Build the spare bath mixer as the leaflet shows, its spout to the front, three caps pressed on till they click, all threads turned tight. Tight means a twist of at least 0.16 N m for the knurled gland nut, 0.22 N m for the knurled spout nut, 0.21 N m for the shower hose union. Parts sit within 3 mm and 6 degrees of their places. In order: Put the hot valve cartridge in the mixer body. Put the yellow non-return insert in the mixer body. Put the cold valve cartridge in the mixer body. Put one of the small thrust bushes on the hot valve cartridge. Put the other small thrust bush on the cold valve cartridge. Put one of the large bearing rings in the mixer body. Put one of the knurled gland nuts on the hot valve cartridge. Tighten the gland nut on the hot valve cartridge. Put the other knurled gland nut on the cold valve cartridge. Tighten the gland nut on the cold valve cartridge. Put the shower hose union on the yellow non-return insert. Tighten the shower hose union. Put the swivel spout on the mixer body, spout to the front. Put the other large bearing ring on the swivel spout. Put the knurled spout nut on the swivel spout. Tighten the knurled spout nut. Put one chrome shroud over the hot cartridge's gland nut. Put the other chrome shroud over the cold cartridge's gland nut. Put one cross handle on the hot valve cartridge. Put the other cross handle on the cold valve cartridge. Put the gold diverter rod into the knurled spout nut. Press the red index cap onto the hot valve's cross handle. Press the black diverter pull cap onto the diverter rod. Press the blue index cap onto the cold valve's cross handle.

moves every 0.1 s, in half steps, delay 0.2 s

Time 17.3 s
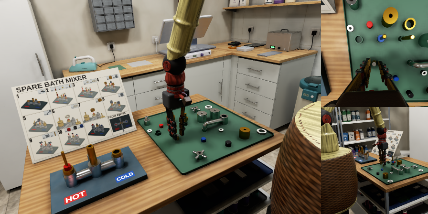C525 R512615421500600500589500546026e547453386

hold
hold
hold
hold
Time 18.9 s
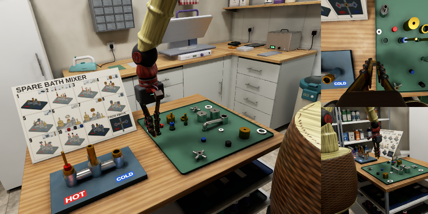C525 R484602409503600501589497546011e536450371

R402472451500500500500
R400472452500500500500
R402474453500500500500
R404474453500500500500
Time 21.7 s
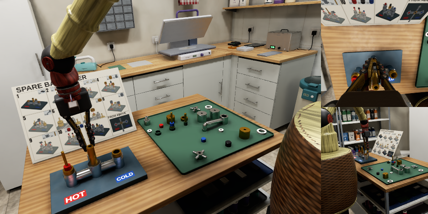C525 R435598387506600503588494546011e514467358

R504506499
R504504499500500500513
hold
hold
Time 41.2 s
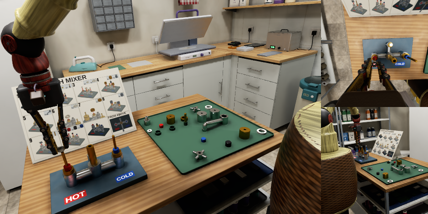C525 R425583366501600499588500547017e514459346

R504502499
R504502499
R504502499
R504506499
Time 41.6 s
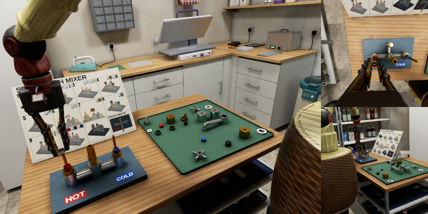C525 R425585366500600500588500547017e514460346

R504508499
R504508499
R502506500
R502506500
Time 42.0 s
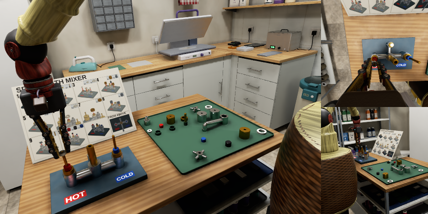C525 R425587366500600500588500547017e514461347

R504506499
R504508499
R504508499
R504506499
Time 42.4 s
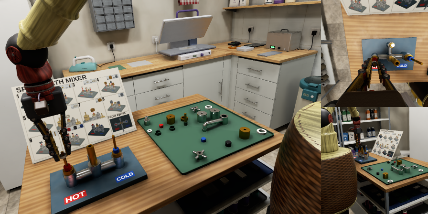C525 R425589366500600500588500547017e513462347

R504506499
R504508499
R504508499
R502508500
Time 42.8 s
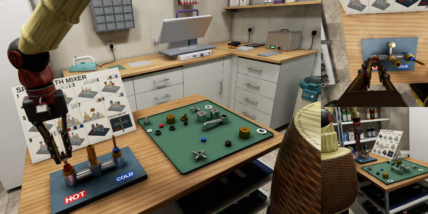C525 R425592366500600500588500547017e512464347

R504508499
R504508499
R504506499
R504506499
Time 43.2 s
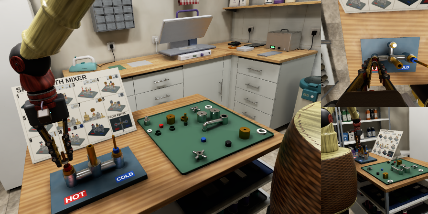C525 R425594366500600500588500547017e512465347

R504506499
R504506499
R502506500500500500513
hold
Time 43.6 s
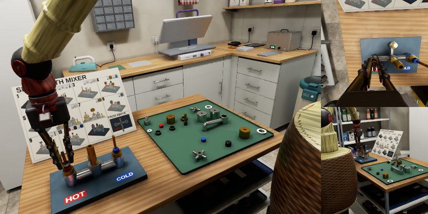C525 R425596365500600500588500547017e511466347

R504498499
hold
hold
hold
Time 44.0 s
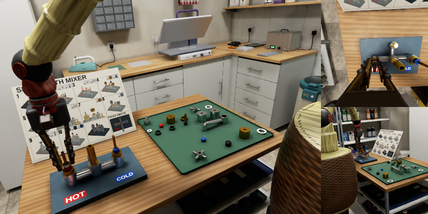C525 R425597365501600500588500547028e511467347

hold
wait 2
R504478499500500500518
R504460501
R508434508500506502500
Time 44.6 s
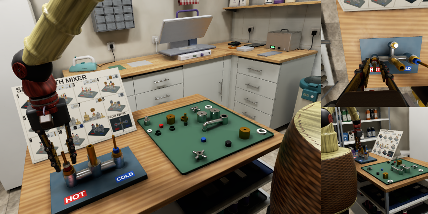C525 R425596365501600500588500547030e511466347

R516422517500512500500
R525428529500520500500
R535452541500528500500
R541480550500534498500
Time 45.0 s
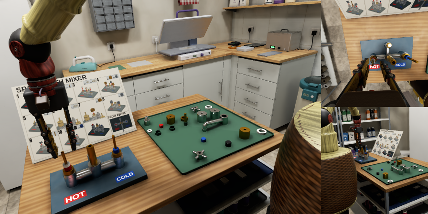C525 R428582369500600500592500539045e516457348

R542496554500538498500
R544510553500540498500
R544514555500540500500
R546516555502538500500
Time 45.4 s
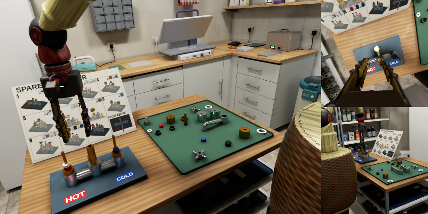C525 R436581380500600499599500514048e521453354

R544516555502538500500
R544516555500538500500
R544518555500538500500
R544518555500538500500
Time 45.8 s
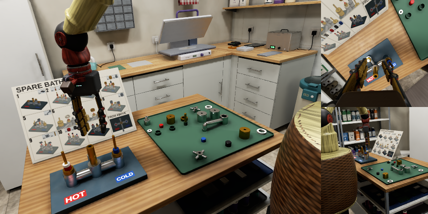C525 R445586391500600499599499486048e524453360

R544518553500540500500
R544518555502540500500
R544518555502538500500
R546518553500538500500
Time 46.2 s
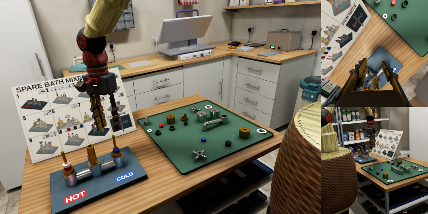C525 R454590403500600499591499458048e527453367

R544516555500538500500
R545516557502538500500
R544518555502538500500
R544518553500540502500
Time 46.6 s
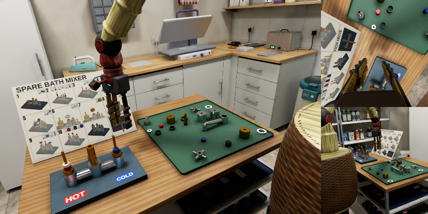C525 R462595415500600499576499435048e530455374

R544518555500540502500
R544516555500538500500
R544518555502538500500
R542518556502538500500
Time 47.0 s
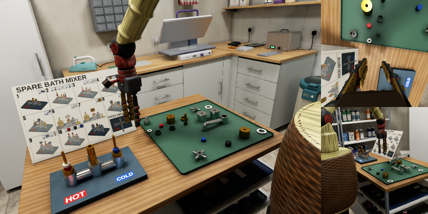C525 R471599426500600499554499416048e534457381

R544518553500538500500
R538518546500534500500
R534518539502528500500
R525516527502520500500
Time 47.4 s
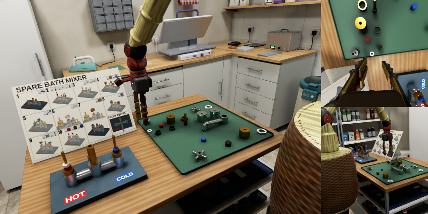C525 R480604437500600499529499404048e537460388

R516510517502512500500
R508506506500506500500
hold
Re492504508
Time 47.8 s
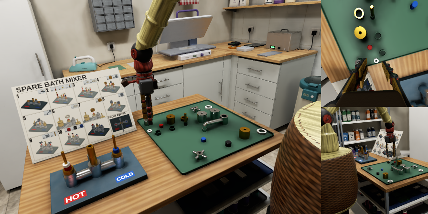C525 R483607442500600499519499402048e538463391

hold
hold
R504510499500496500494
R504526499500494500500
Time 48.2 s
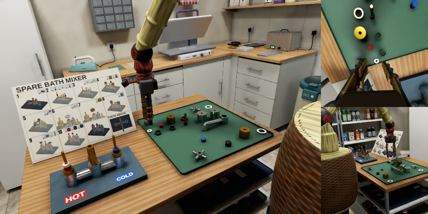C525 R483607442500600499519499402048e538462391

R506540499
R504540499
R502532500
R502520500
